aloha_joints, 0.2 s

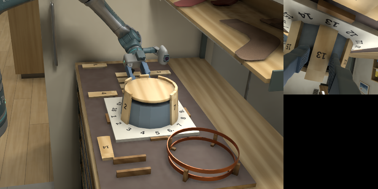R joints -15 65 73 -71 73 136, 726 -52 96, 19 -89 -42, 98 21 0, 45. Torso joints 247. Base. Camera 481 -1285 701, 16 87 -46, 99 -15 5
[-0.253, 1.141, 1.268, -1.243, 1.274, 2.377, 0.50, 0.247, 0.000, 0.000, 0.000]

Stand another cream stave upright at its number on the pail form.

[-0.267, 1.136, 1.264, -1.231, 1.283, 2.366, 0.50, 0.247, 0.000, 0.000, 0.000]
